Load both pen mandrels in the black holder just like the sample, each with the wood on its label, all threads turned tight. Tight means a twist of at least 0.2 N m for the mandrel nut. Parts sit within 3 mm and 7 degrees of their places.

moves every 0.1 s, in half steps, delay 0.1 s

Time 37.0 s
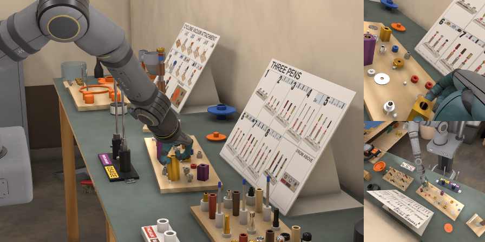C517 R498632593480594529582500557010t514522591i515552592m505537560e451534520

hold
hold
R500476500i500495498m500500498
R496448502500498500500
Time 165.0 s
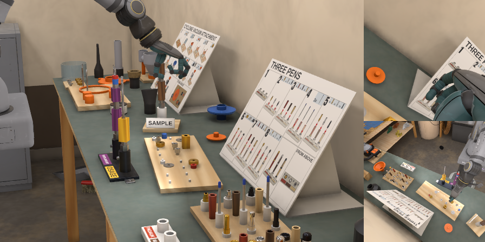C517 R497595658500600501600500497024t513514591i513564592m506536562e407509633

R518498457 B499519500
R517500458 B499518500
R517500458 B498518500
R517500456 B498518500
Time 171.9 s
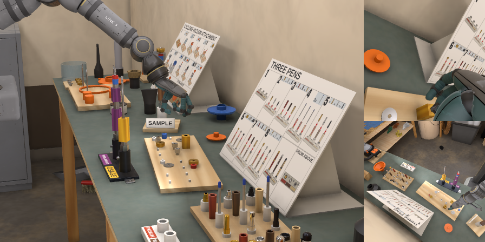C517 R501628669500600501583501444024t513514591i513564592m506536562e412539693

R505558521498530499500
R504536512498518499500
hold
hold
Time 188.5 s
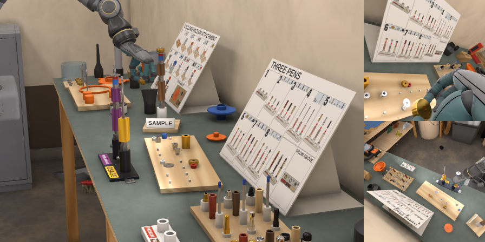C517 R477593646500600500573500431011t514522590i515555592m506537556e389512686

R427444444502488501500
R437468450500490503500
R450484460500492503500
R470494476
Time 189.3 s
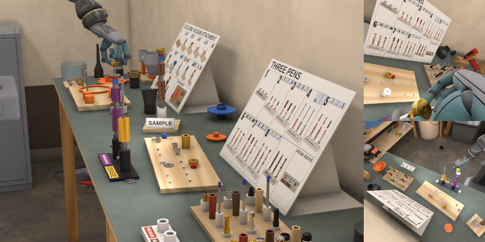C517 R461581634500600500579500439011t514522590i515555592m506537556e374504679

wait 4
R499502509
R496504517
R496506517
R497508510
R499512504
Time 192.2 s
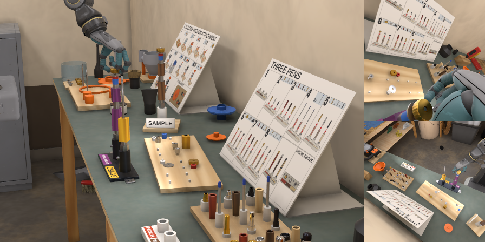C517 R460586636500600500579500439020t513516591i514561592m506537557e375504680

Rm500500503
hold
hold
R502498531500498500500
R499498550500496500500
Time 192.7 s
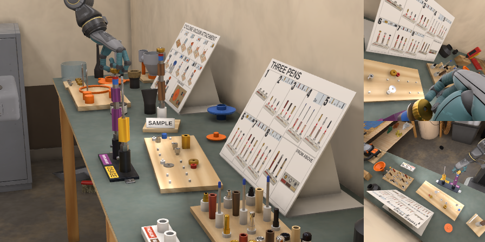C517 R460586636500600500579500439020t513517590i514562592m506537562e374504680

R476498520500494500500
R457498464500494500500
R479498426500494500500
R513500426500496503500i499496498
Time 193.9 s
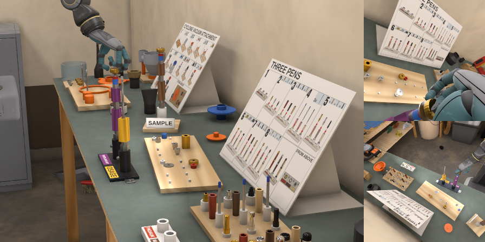C517 R459586639501600500585499447022t514517590i514565592m506537562e371503680

R561500494500494500500
R568500553500494500500
R525500582500494500500
R481498572501494498500
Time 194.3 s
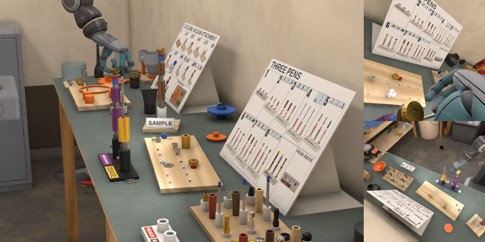C517 R463586635499600500587501450023t506513591i514562592m506537562e376505679

R448502507500494500500t507504499
R437500443500494500500t502501500
R479500419500494500500
R524502431499494502500t499500500
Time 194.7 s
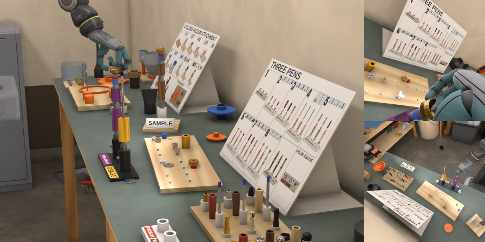C517 R458586639501600500589499454021t514517591i514566592m506537562e371503679

R560500498500494500500
R564500558500494500500
R518500582500494500500
R475498570501494498500
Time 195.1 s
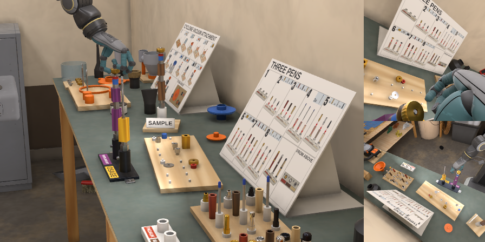C517 R463586634499600500590501456022t508515591i514562592m506537562e377505677

R447502502500494500500t507505499
R442500440500494500500t502501499
R486500416500494500500
R529500432499496502500
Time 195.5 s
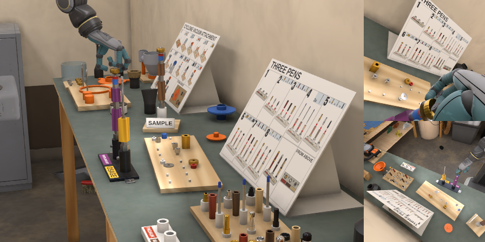C517 R458586639501600500592499460021t514517591i514566592m506537562e371503678

R559498503500494500500
R560500564500494500500
R513500585500494500500
R472500571501494498500
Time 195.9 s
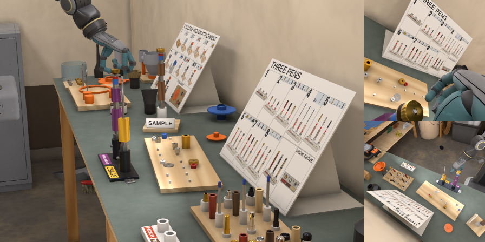C517 R463586635499600500593501463022t506514591i514562592m506537562e376505677

R450502499500494500500t506503499
R447500433500494500500t501501500
R491498415500494500500
R535502434500496500500
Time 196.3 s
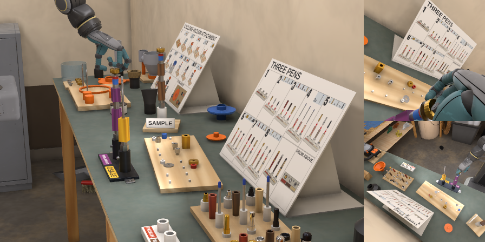C517 R458586639500600500594500467021t514517590i514565592m506537562e371503678

R559500507500494500500
R555502568500494500500
R506500585500494500500
R467498567501494498500
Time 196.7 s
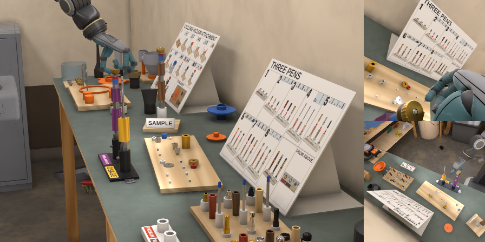C517 R463586634499600500595500470021t508516591i514562592m506537562e377506675

R451500497500494500500t508503499
R451500431500494500500t502501500
R497500414500494500500
R538502436499494502500t499500500
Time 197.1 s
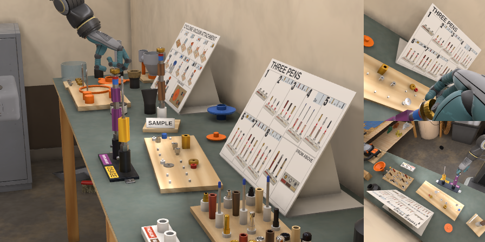C517 R458586639500600500597500474021t515517591i514565592m506537562e371504677

R558500512500494500500
R550500572500494500500
R501498584500494500500
R462500564500494500500
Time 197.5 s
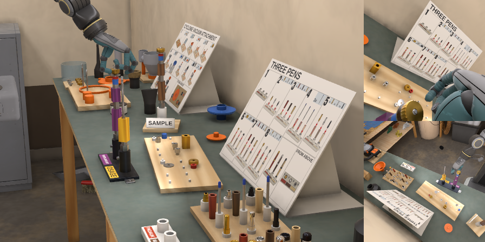C517 R463586634500600500597500477022t508515591i514562592m506537562e377506675

R449502493500494500500t506505498
R458502428500494500500t502502499
R503500416500494500500e536514477
R544500438499496502500
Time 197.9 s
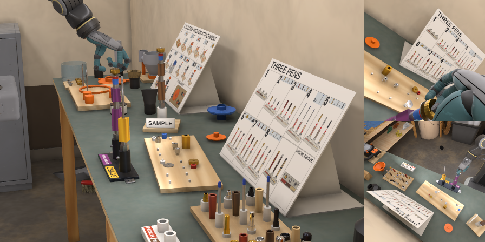C517 R458586639500600500598500481021t514517590i514565592m506537562e371504676

R558498514500494500500t499499500
R543500574500494500500
R494500584498494499500
R456500562501494498500t506501500
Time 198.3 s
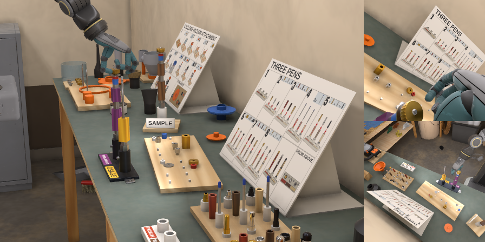C517 R464586634499600500599501484021t508516590i514562592m506537562e378506675

R451500493500494500500t508503499
R463500425500494500500t502501500
R510500416500494500500
R548502443500496500500
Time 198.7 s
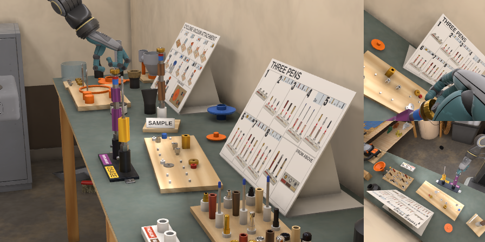C517 R458586639500600500599500488022t514517590i514565592m506537562e372504676

R555500519500494500500
R538500578500494500500
R487500584500494500500
R454500558501492498500
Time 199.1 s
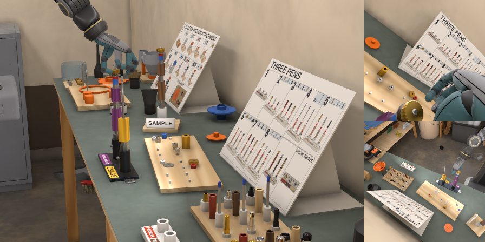C517 R464586634500600500600500491021t509515591i514562592m506537562e379506674

R452500485t507504499
R469500422500494500500t502501499
R516500416502494501500
R551500445499494502500t499500500
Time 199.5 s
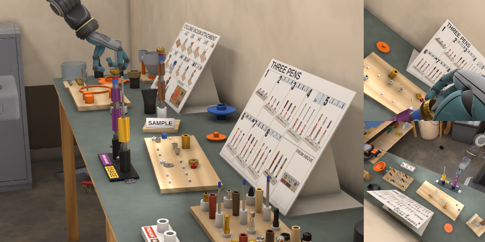C517 R458586638501600500600499496021t515517591i514565592m506537562e373504675

R554500524500494500500
R533500582498494499500
R483500583498494499500
R449500555500492500500
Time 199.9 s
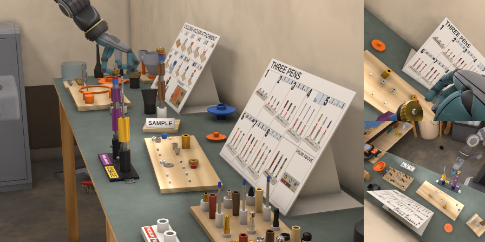C517 R464587635500600500600500498021t509515591i514562592m506537562e379507673

R451500483t507504499
R473500420502494501500t502501499
R522500417502494501500
R556500449500494500500
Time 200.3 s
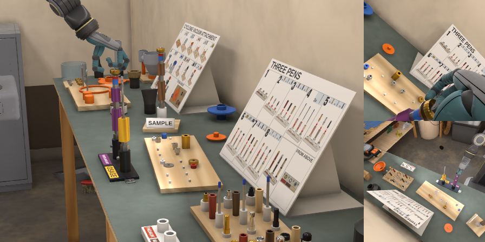C517 R457586638500600500600500503021t514517591i514565592m506537562e374505674

R554500528500494500500
R530500585
R507500583498496499500
R504500564
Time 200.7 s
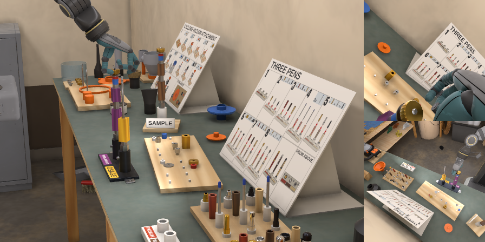C517 R464587635500600500600500506021t509516591i514562592m506537562e380507672

Rt508504499
hold
Rt500501500
hold
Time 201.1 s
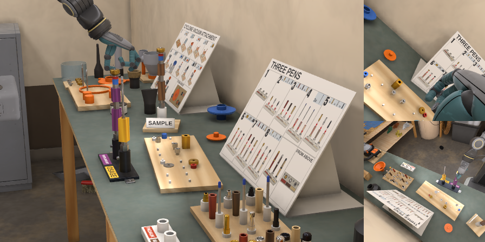C517 R465587643500600500600500508019t514517591i514562592m506537562e378506675

hold
R470500498
R442500488502496501500
R444500448
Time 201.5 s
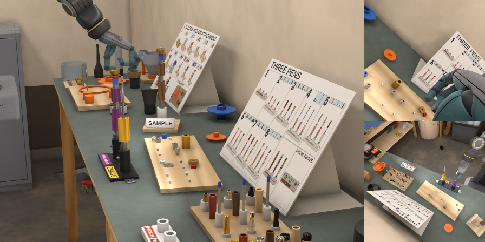C517 R462587643500600500600500508019t514518590i514562592m506537562e375505675

R476498412500494500500
R529500420500494500500
R560500454499494502500
R551500531500494500500
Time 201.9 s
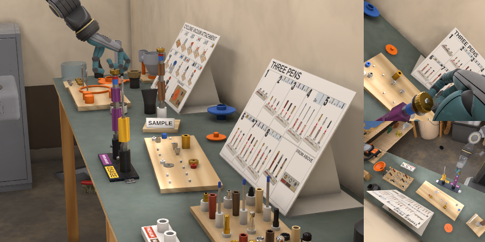C517 R459587633500600500599500511020t514518590i513564592m506537562e378506671

R520500585500494500500
R471500580498494499500
R445500547501492498500t506501500
R461500479500494500500t507503499
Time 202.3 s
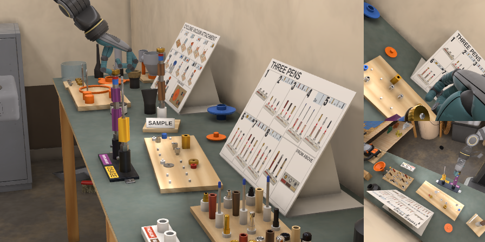C517 R461586641500600500599500515021t511516591i514562592m506537562e376506674

R487502418500494500500
R531500422502494501500t500500499
R555500461499494502500t499500500
R542500534500494500500
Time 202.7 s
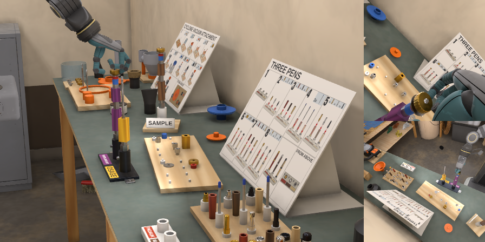C517 R460587632500600500598500519020t514517590i514563592m506537562e381509669

R510500586498494499500
R467498577498494499500
R446500542500494500500
R463500469500494500500t505503499
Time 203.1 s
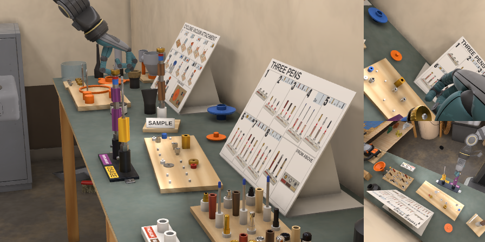C517 R461586641501600500597500522021t512516591i514562592m506537562e377506673

R494500415502494501500t501501500e534520473
R537500423502494501500
R557502464499494502500
R540500541500494500500
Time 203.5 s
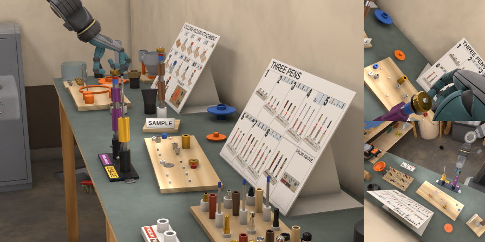C517 R459587632500600500597500525020t514517591i513564592m506537562e381508670

R505500587500494500500
R461498573498494499500
R442500537500494500500t506501499
R465498473500494500500t507503498
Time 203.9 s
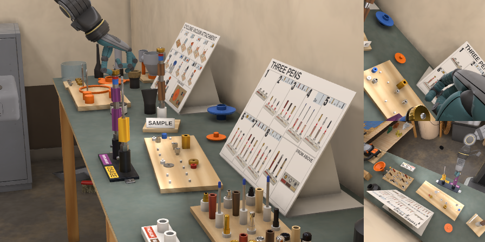C517 R462587639500600500596500529022t508515592i514562592m506537562e381508672

R502500418502494501500t502501499
R544500428502494501500
R559502468500494500500
R536500543500494500500
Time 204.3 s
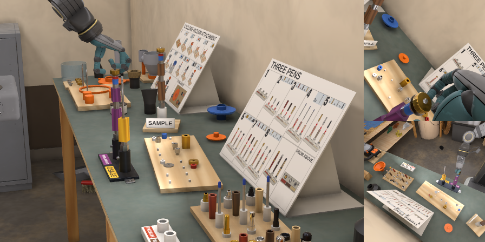C517 R461587632500600500594500533020t514517590i514562592m506537562e385511668

R498500586498494499500
R455498571498494499500
R441498534500492500500
R470500466500494500500t505502499
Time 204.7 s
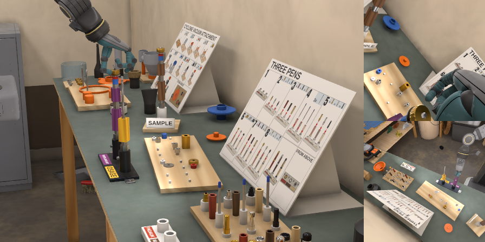C517 R461587639500600500593500536021t510515591i514562592m506537562e381508671

R507500417500494500500t501501500
R547502430502494501500
R560502474499494502500t499500500
R532500545500494500500
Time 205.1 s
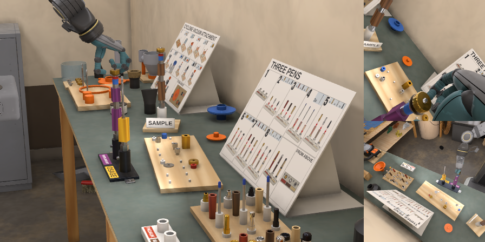C517 R461587631500600500592500540020t514517590i514562592m506537562e386512667

R497500584498494499500t499498500i500502500
R473498552i500502500
R477500508t504500500
R491502481t506501499
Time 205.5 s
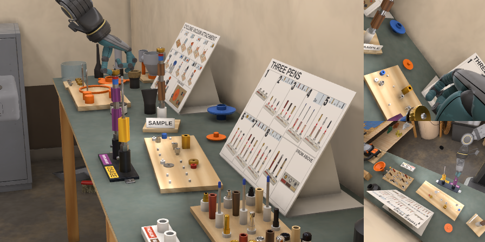C517 R461587640501600500590500543023t511514591i514563592m506537562e382509670

Rt502500500
hold
Rt499500500
hold
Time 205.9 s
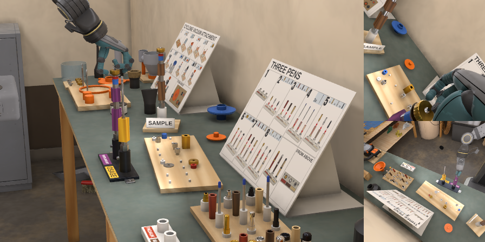C517 R461587637500600500590500543023t514515591i514564592m506537562e383509669

hold
Rt500505500i500495500
hold
Ri501495500
Rt501503500i501495500
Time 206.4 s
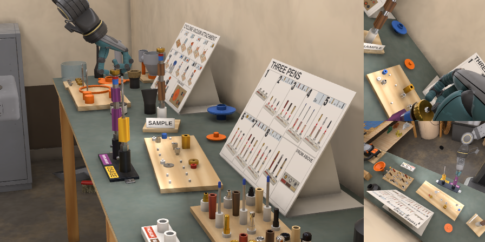C517 R461587637500600500591500542018t513518591i514560592m506537562e383509669

Ri501495500
Rt500502500i500495500
Rt500498500i500499500
Rt500502499i500496498
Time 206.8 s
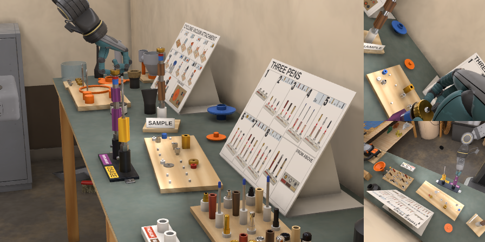C517 R461587637500600500591500543014t514520591i514555592m506537562e383509669

Rt501507497i502492496m500500497
Rt501511496i502489494
Ri502490495
Rt501511496i502488495m500500497
R500498500500504500500
R502498501500512500500m500500497
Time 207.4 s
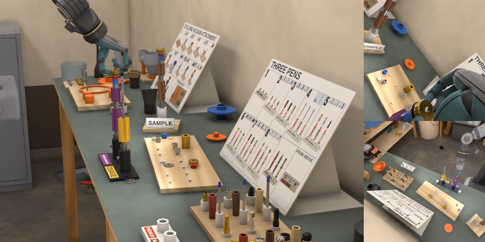C517 R461587637500600500591500542010t514522590i515554591m506537558e383510669

R502498501500518500500m500500497
R502498501500522500500
R502498501500524500500
R502498501500526500500m500501498
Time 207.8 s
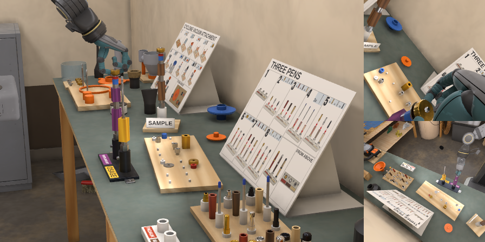C517 R461587637500600500594500535010t513522591i515554591m506537555e382509670

R502500501500526500500
R501500498500524500500
R502500497500524500500
R502498497500524500500
